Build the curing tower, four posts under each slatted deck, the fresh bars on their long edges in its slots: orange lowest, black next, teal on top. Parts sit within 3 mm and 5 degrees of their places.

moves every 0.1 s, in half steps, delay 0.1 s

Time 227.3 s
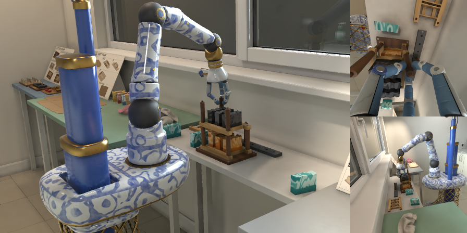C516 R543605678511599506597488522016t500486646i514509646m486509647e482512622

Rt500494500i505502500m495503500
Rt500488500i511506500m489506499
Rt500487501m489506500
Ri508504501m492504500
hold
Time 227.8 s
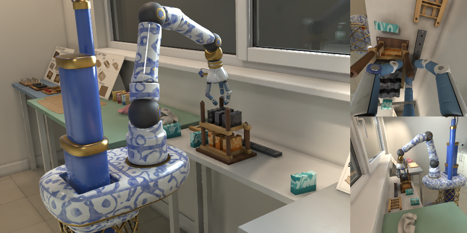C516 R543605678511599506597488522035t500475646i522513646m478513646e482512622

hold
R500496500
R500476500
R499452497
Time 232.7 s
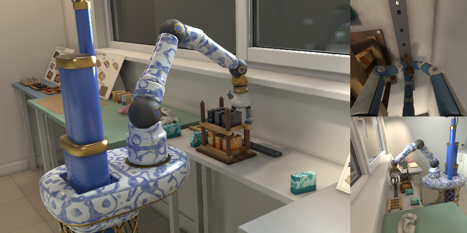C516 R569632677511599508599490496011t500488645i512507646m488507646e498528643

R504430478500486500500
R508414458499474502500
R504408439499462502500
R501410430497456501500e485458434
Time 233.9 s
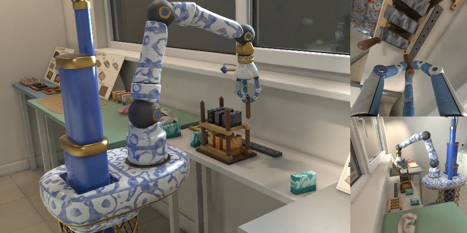C516 R566597645505599513584489553011t500488645i513506646m488507646e490510612

R498504499t500522486i470485476m529482475
hold
hold
hold
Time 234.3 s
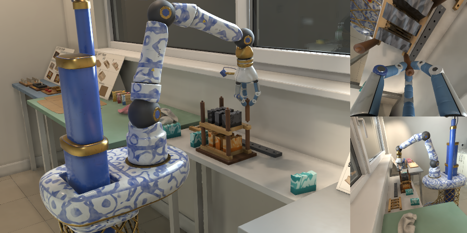C516 R566599646505599512584489554011t500488645i512507646m488507646e490510612

hold
R497506501
R497512503
R497514501
R500510500
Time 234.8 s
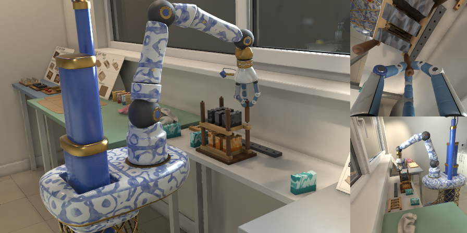C516 R566600646505599512584489554011t500488645i512507646m487507646e490511613

R500508500
R500508500
R500506500
R500504500
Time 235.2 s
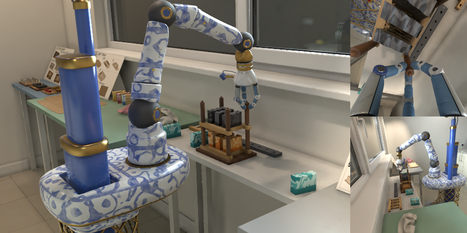C516 R565602646505599512584489554011t500488645i512507646m487507646e491511613

hold
hold
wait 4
R498500499
R498502499
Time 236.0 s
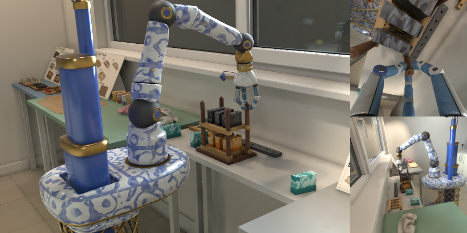C516 R565603646505599512584489554011t500488645i512507646m487507646e491511613

R500504500t500517491i476488484m524485483
R500504500t500506497i491496495m509495495
Rt500499500i501500500m499500500
Rt500499500i501501500m499501500
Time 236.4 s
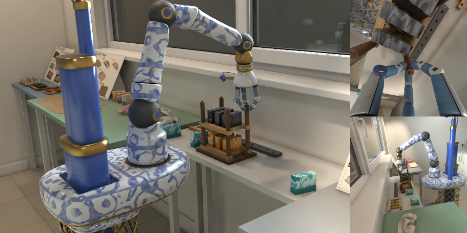C516 R565604646505599512584489554013t500487646i513507646m487507646e491511613

Rt500498500i501501500m499501500
Rt500498500i501501500m499501500
Rt500494500i504502500m496502500
Rt500488500i510506500m489506499
Rt500487501i511506500m489506500
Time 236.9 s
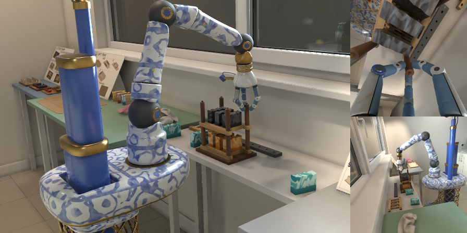C516 R565604646505599512584489554019t500483646i515509646m484509647e491511613

Rm492505500
hold
hold
R500496500
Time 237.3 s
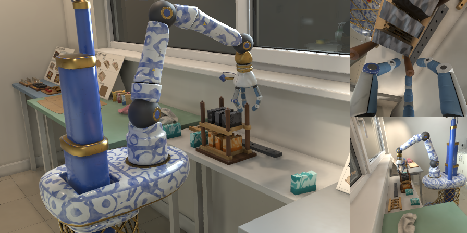C516 R565604646505599512584489554043t500471647i525514646m474515646e491511613

R500474500
R499450502
R492426514
R484418535t500497500i502502500m498501500
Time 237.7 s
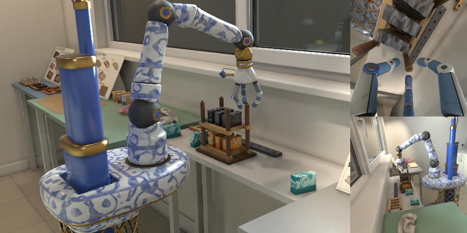C516 R565600646505599512584489554044t500470647i526515646m474515646e490510612

R470440566t500491500i507504500m493504500
R458474591497498501500t500486500i512507500m488507500
R453502606495498502500t500483500i515509500m485509500
R454520609495498502500t500486500i513508500m487507500
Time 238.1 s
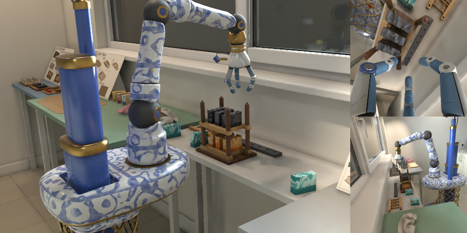C516 R559586658505599512583490554057t500463647i531518646m469518647e487509612

R455532607497498503500e498520561
R453538604497498501500i504502500
R455540600497498501500
R456544599497498501500
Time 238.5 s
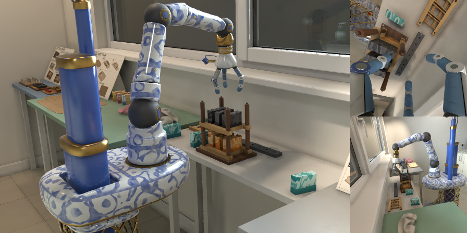C516 R549592681503600507583493556085t500449647i543525646m457525647e486514624

R458550597497498501500
R458552597497500501500
R459556596497500501500
R460562592497498501500
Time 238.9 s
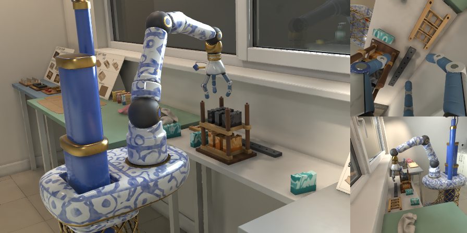C516 R541601699502600504582496556085t500449647i544525646m456525647e486521639

R462572588499498502500
R467578580499498502500
R474588567499498502500e502570563
R482592553499498502500
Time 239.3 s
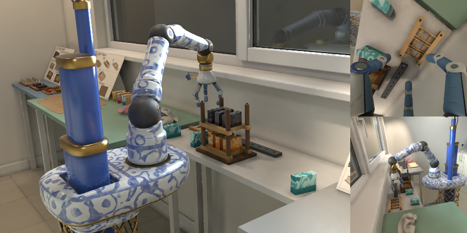C516 R532615718501600501582499557085t500449647i544525646m456525647e487534653

R492582533500498500500
R499562513
R503536503
R502518501
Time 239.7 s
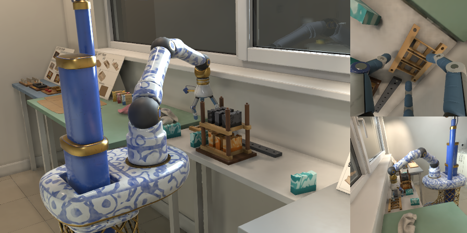C516 R528633727500600499582501558085t500449647i544525646m456525647e488546662

hold
hold
hold
R501522496
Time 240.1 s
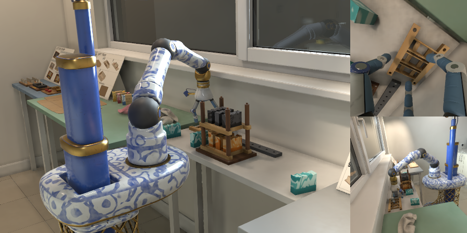C516 R528637728500600500582500558085t500449647i544525646m456525647e488547662

R502544494501502503500
R503552497
R503548499
R501542498
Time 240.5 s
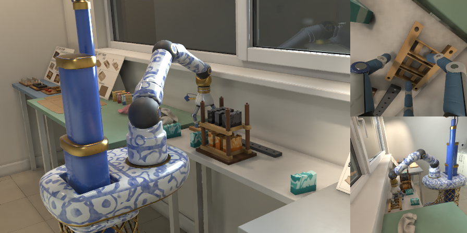C516 R529644727499600500582501557085t500449647i544525646m456525647e489549664

R500532500t500503500i497499500m503499500
R500522500t500508500i493496500m507496500
R500512500t500512500i489494500m511494500
Rt500512500i490494500m511494500
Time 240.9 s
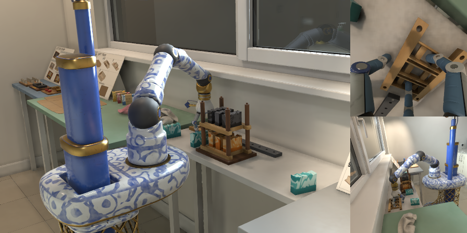C516 R529651727499600500582501557081t500452647i542524646m457524646e490553665

R500506500t500512500i490494500m510494500
Rt500504499i495497499m505497499
Rt500512496i483490495m517490495
R500508500t500520493i472484489m529484489
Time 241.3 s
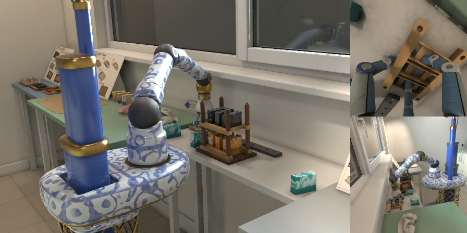C516 R529651727499600500582501557067t500460647i535520647m463521647e490553665

Rt500523492i469484487m532483488
Rt500521493m531485488
hold
Rt500520494
hold
R501502498
R501480498
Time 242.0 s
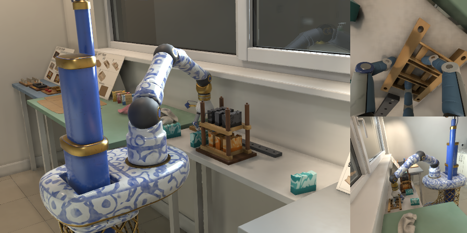C516 R529651727499600501582500557063t500462645i534519646m464519646e490553665

R500452494
R498416484
R496396473i469486487m531486488
R494386459
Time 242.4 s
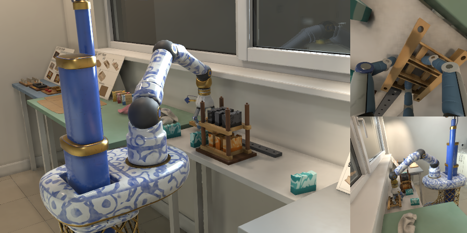C516 R529645726499600501582501557063t500462645i534519646m464519646e489547662

R492386448
R490390438e472426440
R488394431
R493396424
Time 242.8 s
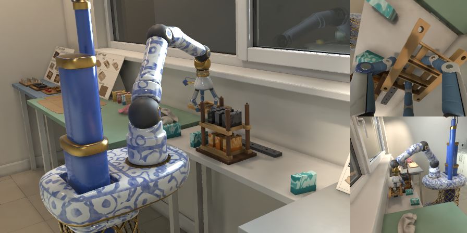C516 R527619715499600501582500557062t500462645i534519646m464520646e484531650

R499400418
R505408414i468486487m532487488
R513414406
R526428399
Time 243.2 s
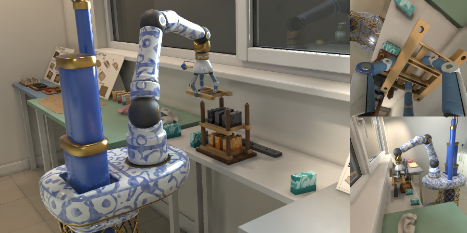C516 R527598698499600502582500557062t500462645i534519646m464520646e481517633

R537444394
R544460391496500500500
R548472388
R546488385
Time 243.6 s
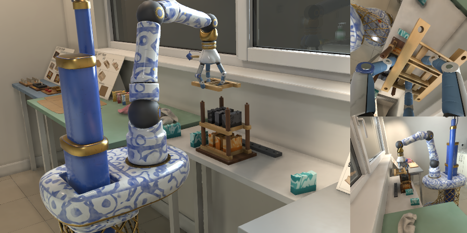C516 R533586680499600502582500557062t500463645i534519646m465520646e481510616

R540504391
R527522425t500519494i467487487
R513536462
R505530487
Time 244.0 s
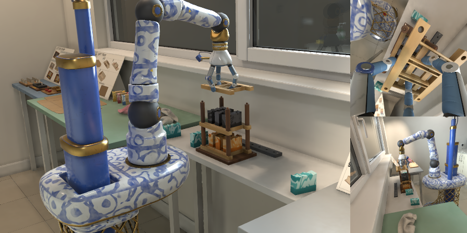C516 R542585657499600501582500558062t500463645i534519646m464520646e481507606

R502514494
R501504496t500518495m533487488
hold
hold
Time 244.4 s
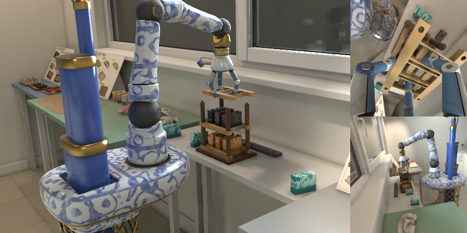C516 R543590654499600500582501558062t500463645i534520646m464520646e481508606

hold
hold
R487510491503500499500
R476520480503500497500
R476518480t500517495i467487487m534487487
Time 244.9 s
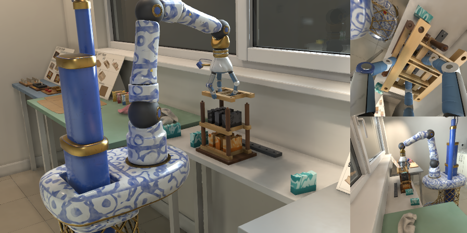C516 R542592653500600501582500557062t500463646i534520646m464520646e481507605

R485512490
R493510497
R499510497
R501510498
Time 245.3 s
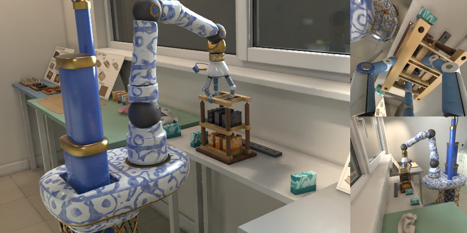C516 R539595650501600501582499558062t500463646i534520646m464520646e479507600

R500508500
R500506500i467488487m534488488
R500506500
hold
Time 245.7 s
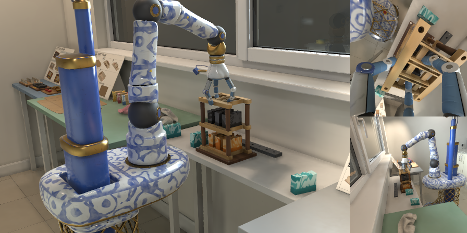C516 R539597650501600501582499557063t500463646i534520646m464521646e479507601

hold
hold
Rt500516496m534488487
hold
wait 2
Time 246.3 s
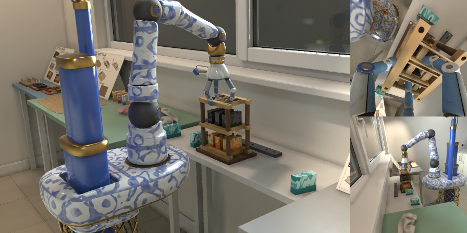C516 R539597650501600501582499557063t500463646i534520646m464521646e480507601

hold
R500502500
R500504500t500511497i476489492m527491492
Rt500504499i491497498m510497498
Rt500499500i500501500m499500500
Rt500499500i500501500m499501500
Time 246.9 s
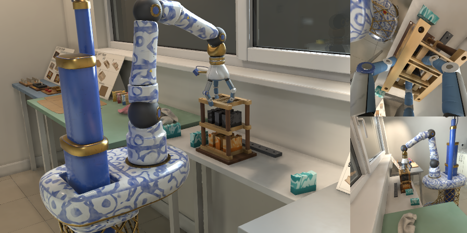C516 R539598650501600501582499557063t500463646i534520646m464521646e480507601

Rt500498500i501501500m499501500
Rt500498500i501501500m499501500
Rt500493500i504503500m496503500
Rt500490500i508505500m492505500
Ri507504500
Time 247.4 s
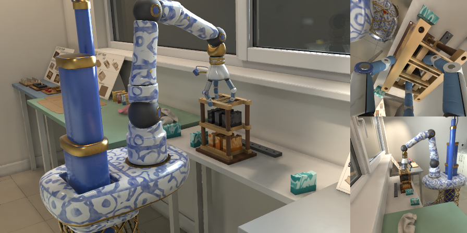C516 R539598650501600501582499557073t500457646i538523646m460523646e480507601

Ri504502500m497501500
Ri501500500m501499500
Rt500499501
R500496500
R500474500
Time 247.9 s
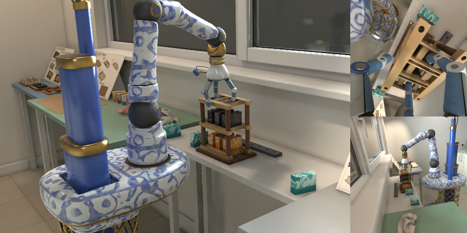C516 R539598650501600501582499557084t500451646i543526646m456525646e480507601

R497448503500498500500
R481432523500488500500
R465432546500474500500t500497500i502501501m497501501
R447464572500458500500t500491500i507504501m493504501
